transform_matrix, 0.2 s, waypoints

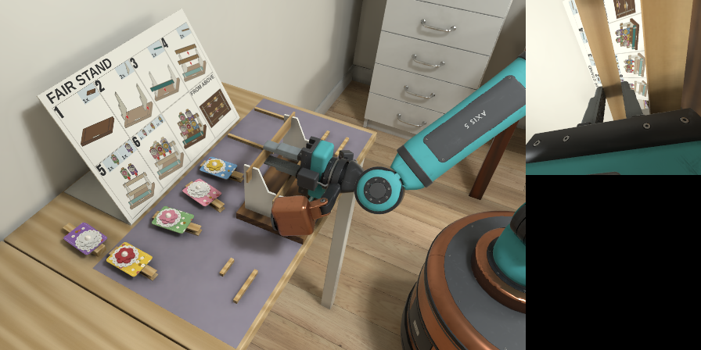R 549 511 124, 96 26 0, 0 0 -100, 27. Base. Camera 99 1033 720, 48 -54 -69, -74 -67 0
matrix: 0.263 -0.001 0.965 0.549 -0.965 0.003 0.263 0.511 -0.003 -1.000 0.000 0.124; gripper: 0.027
base: 0.000 0.000 0.000

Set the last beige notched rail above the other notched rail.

matrix: 0.263 -0.002 0.965 0.549 -0.965 0.003 0.263 0.512 -0.004 -1.000 -0.001 0.126; gripper: 0.042
